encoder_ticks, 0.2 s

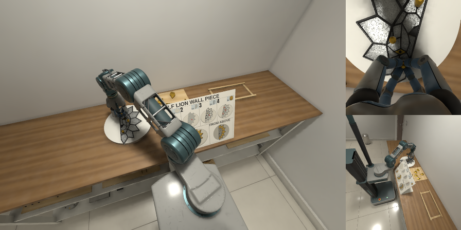R joints -15 -15 51 70 0 59 -24, 643 294 47, 0 0 -100, 58 81 0, 11, tips 0 -16 157, 16 0 156, 0 15 157, -14 0 157. Torso joints 576. Base. Camera 12 141 741, 59 -19 -79, -30 -95 0
1873,1877,2628,2844,2045,2719,1777,11,0,-16,157,16,0,156,0,15,157,-14,0,157,576,0,0,2048

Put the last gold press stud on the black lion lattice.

1873,1877,2629,2844,2045,2718,1777,16,0,-19,157,19,0,157,0,18,157,-18,0,157,576,0,0,2048
